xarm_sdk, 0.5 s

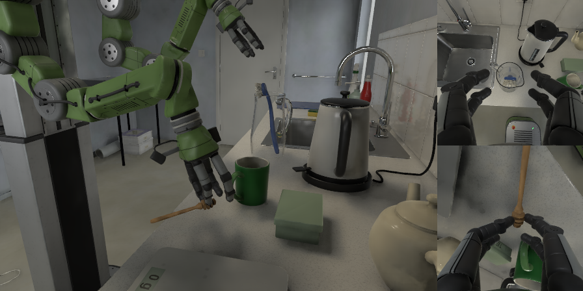R 583 -238 56, 36 1 -93, -64 73 -24, 15, tips 18 0 142, 18 31 152, -18 27 146, -18 -27 147. L 557 211 349, 63 2 -77, 3 -100 0, 68, tips 18 42 147, 18 -42 147, -18 -42 146, -18 42 147. Camera 764 -755 339, -31 90 -30, 95 32 -1
right.set_servo_cartesian([582.7, -238.3, 55.9, -165.5, 15.4, -134.8])
right.set_gripper_position(99)
right.move_thumb(18.2, 0.1, 142.2)
right.move_index(18.4, 30.8, 152.4)
right.move_middle(-18.4, 26.8, 146.5)
right.move_ring(-18.4, -26.8, 146.5)
left.set_servo_cartesian([557.2, 210.7, 349.3, 179.8, -39.3, 1.9])
left.set_gripper_position(460)
left.move_thumb(18.4, 41.9, 146.7)
left.move_index(18.4, -42.3, 146.7)
left.move_middle(-18.4, -41.8, 146.5)
left.move_ring(-18.4, 41.9, 146.6)

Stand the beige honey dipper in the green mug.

right.set_servo_cartesian([592.1, -230.2, 153.1, -165.9, 28.5, -152.4])
right.set_gripper_position(1)
right.move_thumb(18.3, 12.1, 135.8)
right.move_index(18.4, 7.0, 146.6)
right.move_middle(-18.4, 27.0, 146.4)
right.move_ring(-18.4, -27.0, 146.4)
left.set_servo_cartesian([556.8, 210.7, 349.4, 179.8, -39.3, 1.9])
left.set_gripper_position(459)
left.move_thumb(18.4, 42.3, 146.7)
left.move_middle(-18.4, -41.7, 146.5)
left.move_ring(-18.4, 42.1, 146.5)
